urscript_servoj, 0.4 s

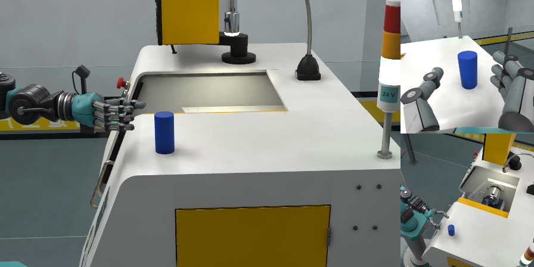R joints 15 -17 118 -1 -10 90, 455 -112 1434, 97 -25 -1, -25 -97 0, 67, tips 0 -42 122, 19 40 123, 0 40 123, -19 40 123. Camera 529 -1418 1871, 5 94 -35, 100 -5 -1
servoj([0.2594, -0.3029, 2.0609, -0.0114, -0.1772, 1.5690])
rq_move(93)
set_thumb([0.000, -0.042, 0.122])
set_index([0.019, 0.040, 0.123])
set_middle([0.000, 0.040, 0.123])
set_ring([-0.019, 0.040, 0.123])

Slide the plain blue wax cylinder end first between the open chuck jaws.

servoj([0.2405, -0.2282, 2.0334, 0.0169, -0.2244, 1.5750])
rq_move(107)
set_thumb([0.000, -0.038, 0.122])
set_index([0.019, 0.037, 0.123])
set_middle([0.000, 0.037, 0.123])
set_ring([-0.019, 0.037, 0.123])
